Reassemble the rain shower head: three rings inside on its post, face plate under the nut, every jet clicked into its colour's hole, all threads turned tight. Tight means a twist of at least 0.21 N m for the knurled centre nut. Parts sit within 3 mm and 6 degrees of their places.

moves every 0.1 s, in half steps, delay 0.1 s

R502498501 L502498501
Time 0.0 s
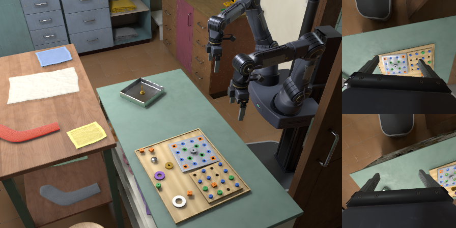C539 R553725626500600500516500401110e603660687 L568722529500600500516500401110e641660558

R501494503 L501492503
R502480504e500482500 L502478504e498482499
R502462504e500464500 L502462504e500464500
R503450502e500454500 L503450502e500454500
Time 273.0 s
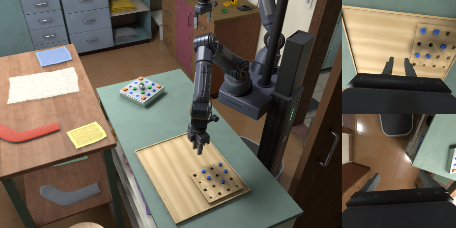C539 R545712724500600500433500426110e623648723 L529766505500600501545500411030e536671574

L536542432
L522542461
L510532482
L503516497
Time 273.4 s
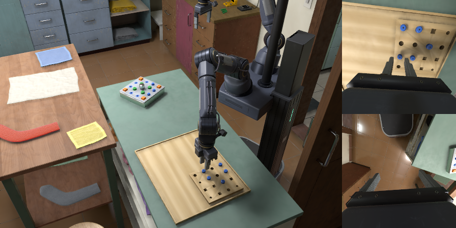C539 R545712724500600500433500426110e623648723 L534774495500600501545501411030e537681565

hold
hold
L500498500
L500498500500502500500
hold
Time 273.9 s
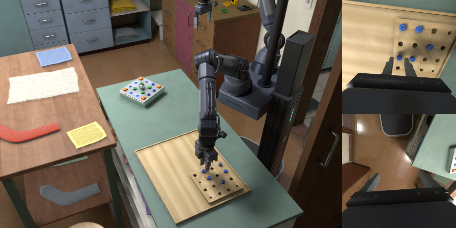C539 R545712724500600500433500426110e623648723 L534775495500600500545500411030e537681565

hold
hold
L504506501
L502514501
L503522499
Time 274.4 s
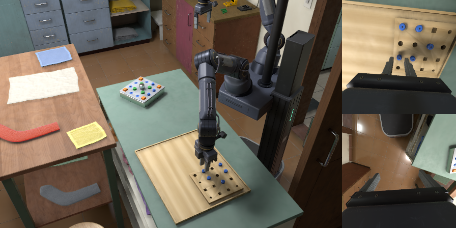C539 R545712724500600500433500426110e623648723 L534775495500600500544500410030e537682564

L503524499
L502522501
L502514501
L502508501
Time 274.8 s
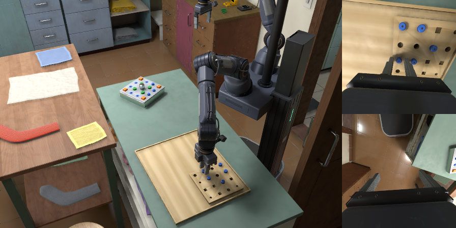C539 R545712724500600500433500426110e623648723 L534780494500600500544500410030e536684563

hold
hold
L502498501500500500470
hold
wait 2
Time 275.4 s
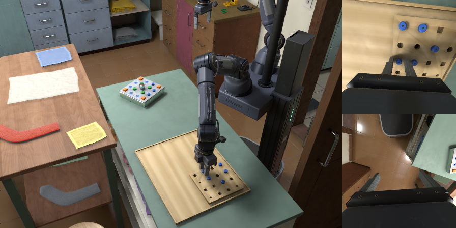C539 R545712724500600500433500426110e623648723 L534781494500600500544500410029e536685563

hold
hold
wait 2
L502494501
L502490501
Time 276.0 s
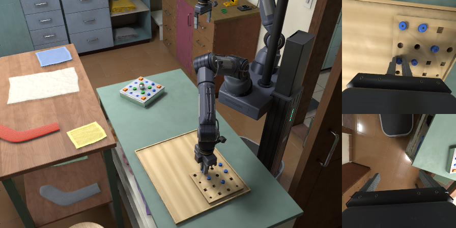C539 R545712724500600500433500426110e623648723 L534781494500600500544500410015e536684563

L502484501e494498506
L502480501
L502484501
hold
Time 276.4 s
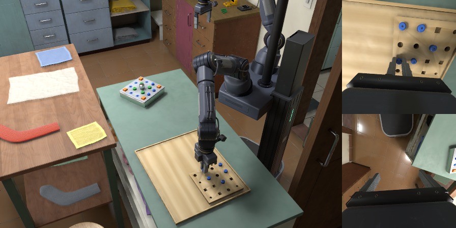C539 R545712724500600500433500426110e623648723 L534778494500600500544500410015e536683564

hold
hold
L501488503
L498472506
L489454521500498500500
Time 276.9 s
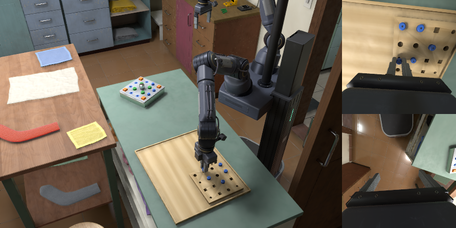C539 R545712724500600500433500426110e623648723 L534776495500600500544500410015e536682565

L475448542500496500500
L458456568500494500500
L446472585500494500500
L442488592500492500500
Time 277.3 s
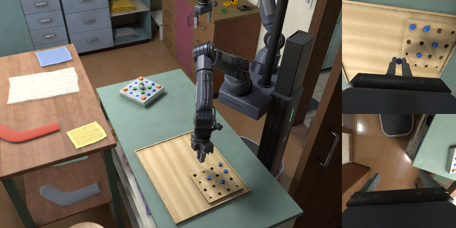C539 R545712724500600500433500426110e623648723 L527767505500600500547500412015e534671576

L441496594500492500500
L440498598500490500500
L438498595502490501500
L439498593502490501500
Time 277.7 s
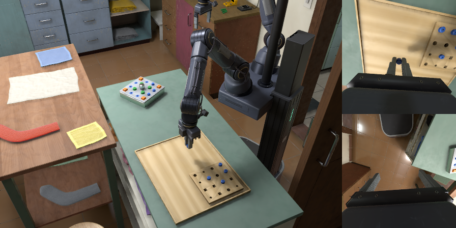C539 R545712725500600500433500426110e623648723 L514766525500600499553499415015e533663588

L439498593500490500500
L440498596500488500500
L441498594500488500500
L441498594502488501500
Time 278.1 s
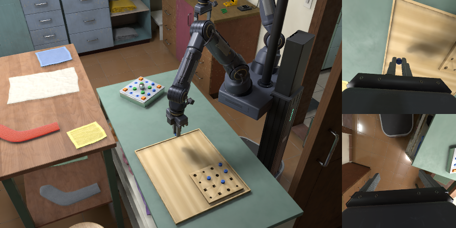C539 R545712725500600500433500426110e623648723 L502766542500600499559500419015e533660596

L441498594502488501500
L438498595500488500500
L440498598500488500500
L441498594500488500500e480504546
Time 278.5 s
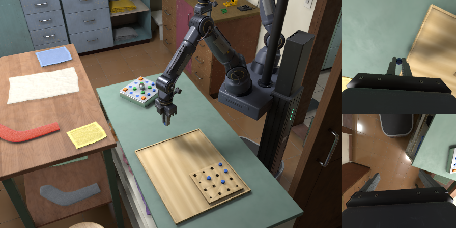C539 R545712725500600500433500426110e623648723 L488766564500600499566499425015e532658606

L440498596502488501500e477508549
L438498597502488501500
L438498595499488502500
L441498594499490502500
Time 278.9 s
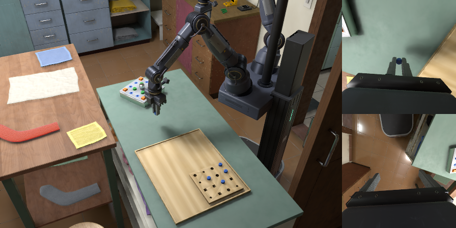C539 R545712725500600500433500426110e623648723 L474766584500600500573500431015e527659617

L441498592500490500500
L441498594502490501500
L441498594502492501500
L441498594500492500500
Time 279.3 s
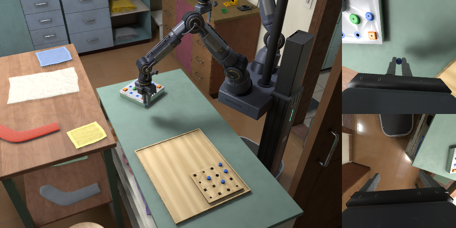C539 R545712725500600500433500426110e623648723 L463766602500600500577500436015e523663624

L441498594500494500500
L440500596499496502500
L442500590
L445508587
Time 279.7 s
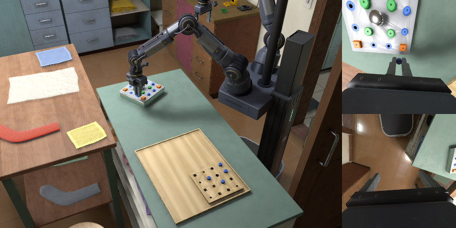C539 R545712725500600500433500426110e623648723 L450767621500600500580500440015e518670634

L454516573502498501500
L471522547
L486520523
L497512508
